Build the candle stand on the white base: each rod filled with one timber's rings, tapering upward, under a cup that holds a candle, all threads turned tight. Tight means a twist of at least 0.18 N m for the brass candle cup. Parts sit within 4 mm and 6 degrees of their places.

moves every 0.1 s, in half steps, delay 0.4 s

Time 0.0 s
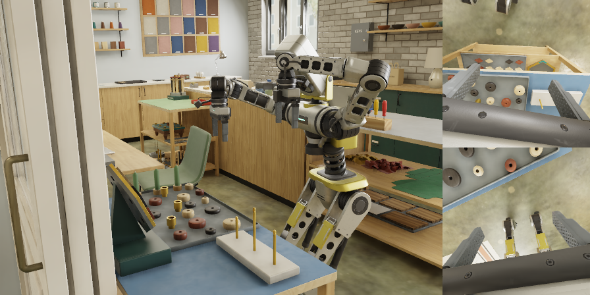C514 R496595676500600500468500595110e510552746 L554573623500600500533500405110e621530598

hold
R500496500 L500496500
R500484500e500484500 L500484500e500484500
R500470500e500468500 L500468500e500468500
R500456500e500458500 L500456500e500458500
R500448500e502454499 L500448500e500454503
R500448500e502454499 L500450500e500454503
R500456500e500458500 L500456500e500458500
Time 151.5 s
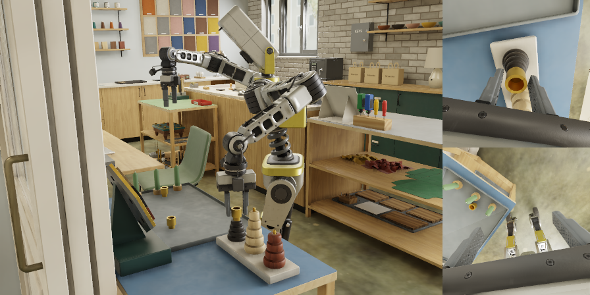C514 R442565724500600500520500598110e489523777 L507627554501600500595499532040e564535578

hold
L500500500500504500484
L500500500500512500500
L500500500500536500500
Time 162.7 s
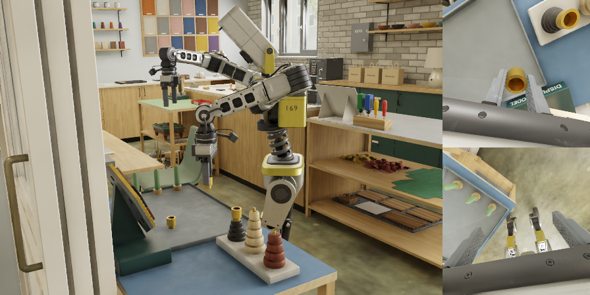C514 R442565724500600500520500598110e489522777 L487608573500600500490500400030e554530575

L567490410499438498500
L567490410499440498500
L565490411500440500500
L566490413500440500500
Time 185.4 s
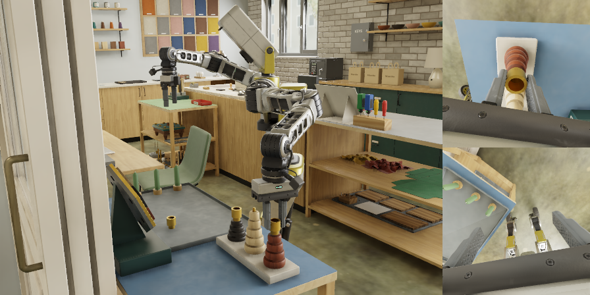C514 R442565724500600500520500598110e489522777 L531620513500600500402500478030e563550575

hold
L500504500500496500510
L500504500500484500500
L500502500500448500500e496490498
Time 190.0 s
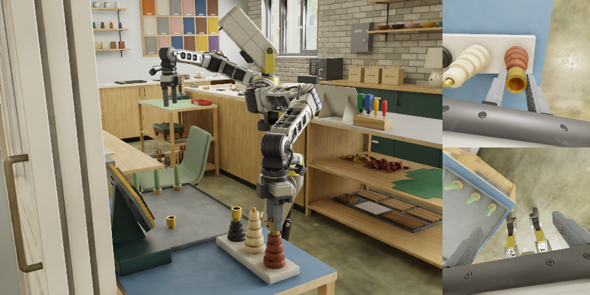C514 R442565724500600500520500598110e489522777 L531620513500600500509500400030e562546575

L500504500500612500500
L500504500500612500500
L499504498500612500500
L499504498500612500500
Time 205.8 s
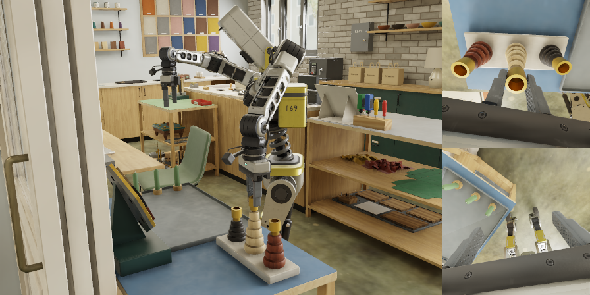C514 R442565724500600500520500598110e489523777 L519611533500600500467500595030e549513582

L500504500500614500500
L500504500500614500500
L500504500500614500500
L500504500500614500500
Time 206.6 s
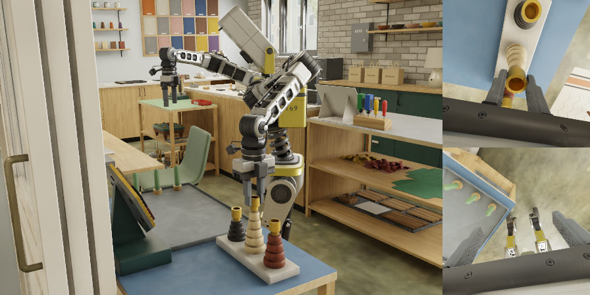C514 R442565724500600500520500598110e489523777 L519611533500600500591500542030e560522581

L500504500500614500500
L500504500500614500500
L500504500500614500500
L500504500500614500500
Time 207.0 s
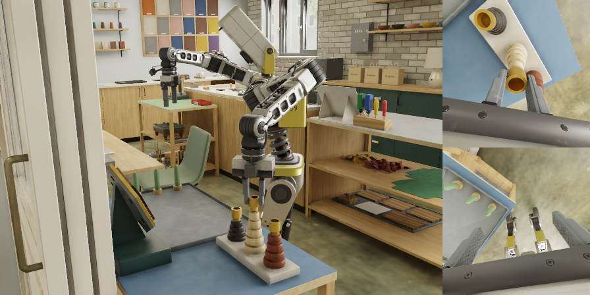C514 R442565724500600500520500598110e489523777 L519611533500600500592500461030e565527581

L500504500500614500500
L500504500500614500500
L500504500500614500500
L500504500500614500500
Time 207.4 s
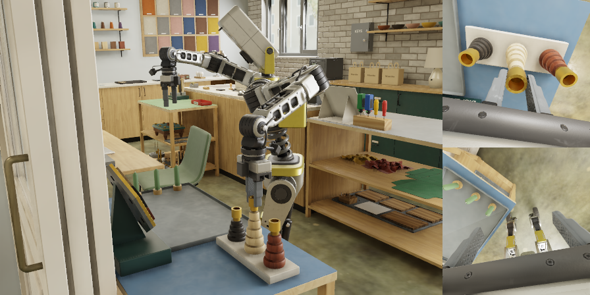C514 R442565724500600500520500598110e489523777 L519611533500600500523500403030e568533581

L500504500500614500500
L500504500500614500500
L500504500500614500500
L500504500500614500500
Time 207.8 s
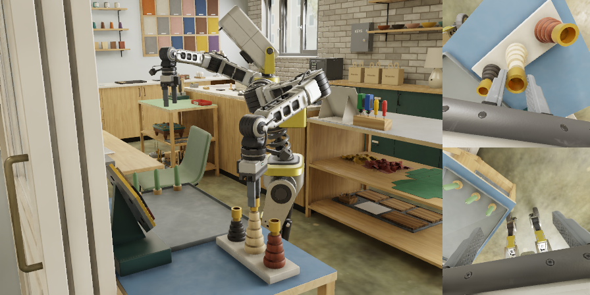C514 R442565724500600500520500598110e489523777 L519611533500600500452500412030e569536581

L500504500500612500500
L500504500500604500500
L500504500500568500500
hold
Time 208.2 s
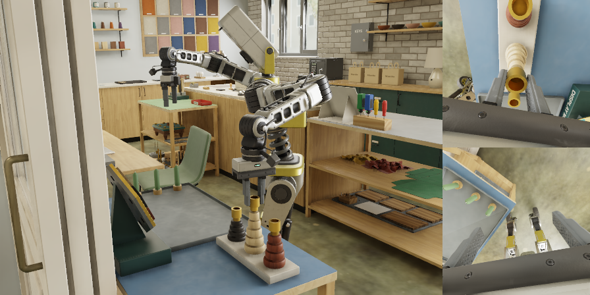C514 R442565724500600500520500598110e489523777 L519611533500600500403500476030e570539581

hold
hold
L500504500500498500510
L500504500500490500500
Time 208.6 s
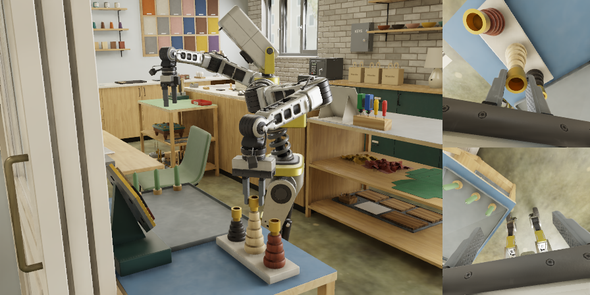C514 R442565724500600500520500598110e489523777 L519611533500600500406500535030e571541581

L500504500500464500500
L500500500500438500500
L500498500500414500500
L500500500500396500500
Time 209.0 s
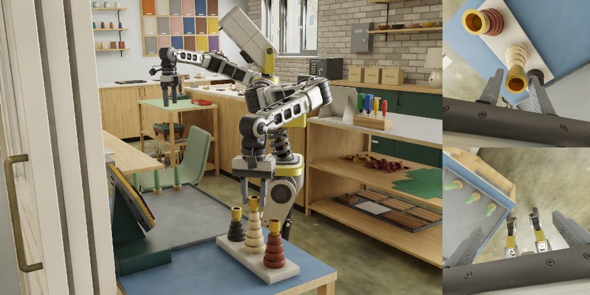C514 R442565724500600500520500598110e489523777 L519612533500600500406500534040e571541581

L500500500500388500500
L500500500500388500500
L500500500500388500500
L500500500500388500500
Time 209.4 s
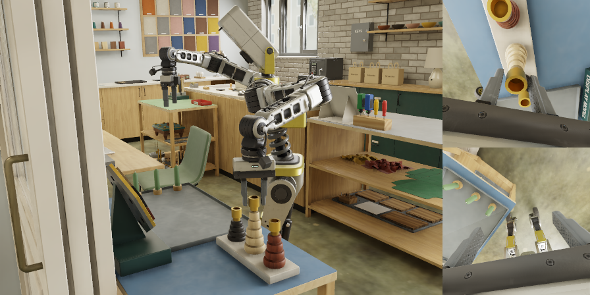C514 R442565724500600500520500598110e489523777 L519612533500600500401500484040e571539581

L500498500500388500500
L500498500500388500500e494490499
L500500500500388500500
L500500500500388500500
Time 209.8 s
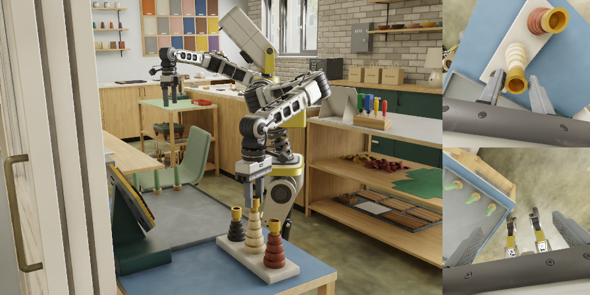C514 R442565724500600500520500598110e489523777 L519612533500600500446500416040e569536581

L500500500500388500500
L500500500500388500500
L500500500501388502500
L500500500501388502500
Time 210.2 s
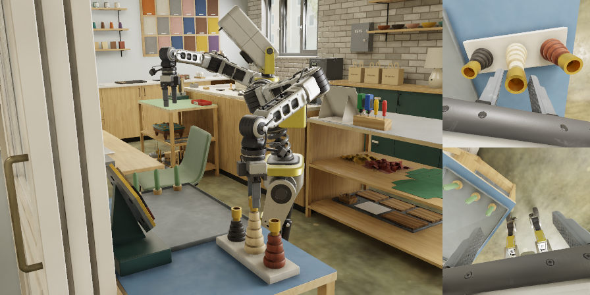C514 R442565724500600500520500598110e489523777 L519612533500600500526500403040e568533581

L500500500500388500500
L500498500500388500500
L498498501500388500500
L500500500500388500500
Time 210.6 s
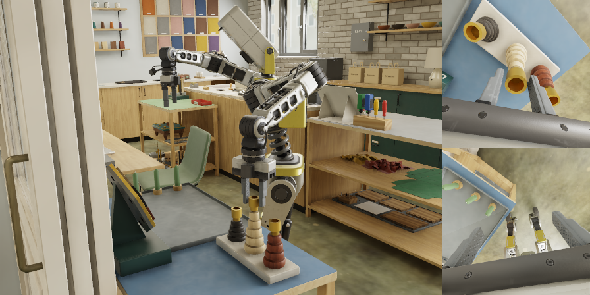C514 R442565724500600500520500598110e489523777 L519612533500600500589500454040e566529581

L500500500500388500500
L500500500500388500500
L500500500500388500500
L500500500500390500500
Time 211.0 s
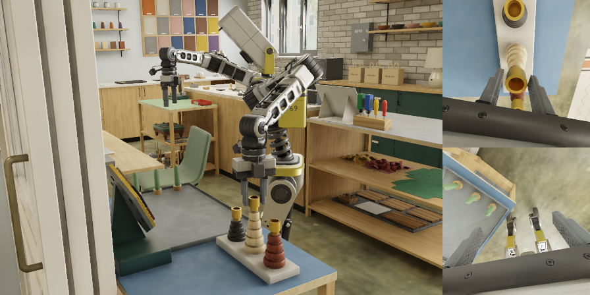C514 R442565724500600500520500598110e489523777 L519611533500600500594500535040e562524581

L500498500500404500500
L500498500500424500500
L500500500500456500500
hold
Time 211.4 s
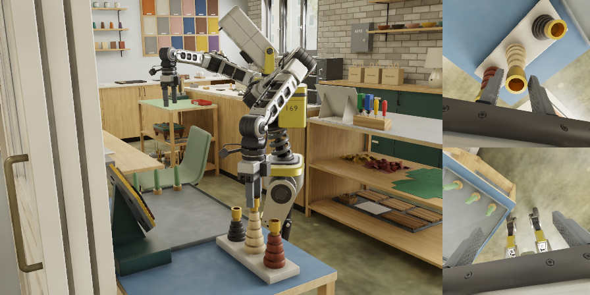C514 R442565724500600500520500598110e489523777 L519612533500600500537500593040e557519581

hold
hold
L500500500500504500485
L500500500500514500500
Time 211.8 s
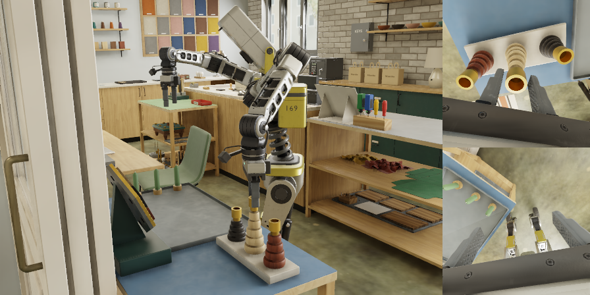C514 R442565724500600500520500598110e489523777 L519611533500600500491500600040e553515582

L500500500500544500500
L500500500500576500500
L500500500500596500500
L500500500500606500500
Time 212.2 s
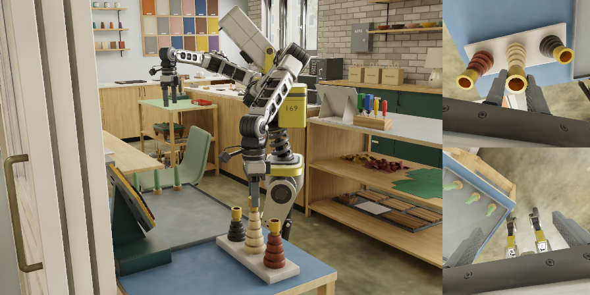C514 R442565724500600500520500598110e489523777 L519611533500600500494500600029e553515582

L500500500500612500500
L500502500501612502500
L500502500501612502500
L500502500500612500500
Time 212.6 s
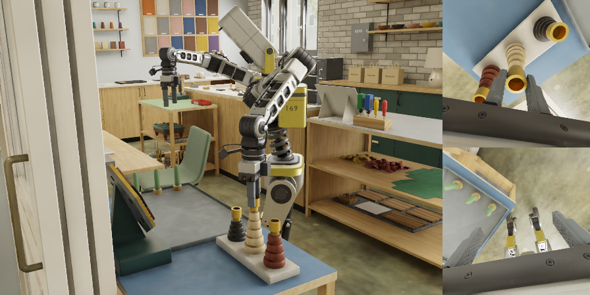C514 R442565724500600500520500598110e489523777 L519611533500600500558500581029e558520581

L499502498500612500500
L499502498500612500500
L499502498500612500500
L499502498500612500500
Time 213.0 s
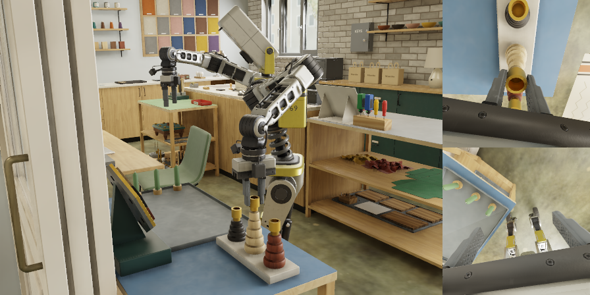C514 R442565724500600500520500598110e489523777 L519611534500600500599500512029e563525581

L499502498500612500500
L499502498500612500500
L499502498500612500500
L500504500500614500500
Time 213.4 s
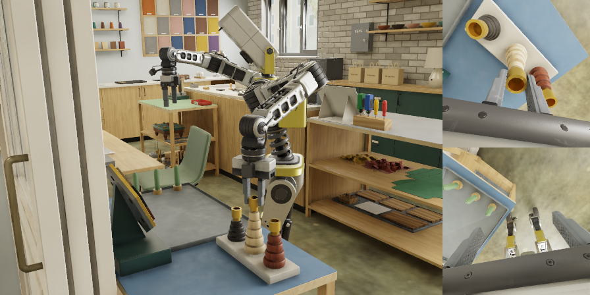C514 R442565724500600500520500598110e489523777 L519611533500600500582500443029e566529581

L500504500500614500500
L500504500500612500500
L500504500500612500500
L500504500500612500500
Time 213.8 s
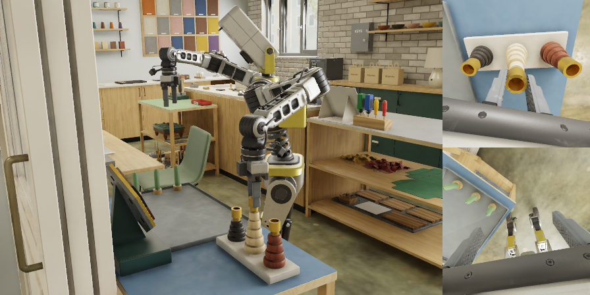C514 R442565724500600500520500598110e489523777 L519612533500600500502500400029e569535581

L500504500500612500500
L500504500500612500500
L500504500500612500500
L500504500500610500500
